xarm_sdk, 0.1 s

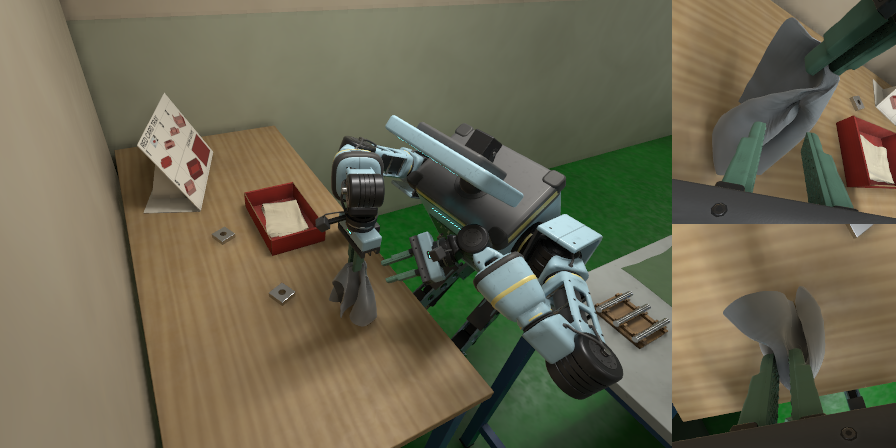R 553 21 1026, 0 0 -100, -12 -99 0, 11. L 477 63 999, 69 -50 -53, -28 -85 44, 33. Base. Camera 993 531 1688, -46 -62 -63, -83 55 6
right.set_servo_cartesian([552.6, 21.3, 1026.2, 180.0, -0.1, -6.8])
right.set_gripper_position(84)
left.set_servo_cartesian([476.8, 62.7, 999.4, 139.7, -46.5, 13.7])
left.set_gripper_position(254)
base.move(0.0, 0.0, 0.0)

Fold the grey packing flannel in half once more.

right.set_servo_cartesian([558.2, 16.3, 1031.1, 179.9, -0.1, -6.7])
right.set_gripper_position(45)
left.set_servo_cartesian([476.8, 63.8, 994.6, 134.4, -40.6, 21.5])
base.move(0.1, 0.0, 0.0)
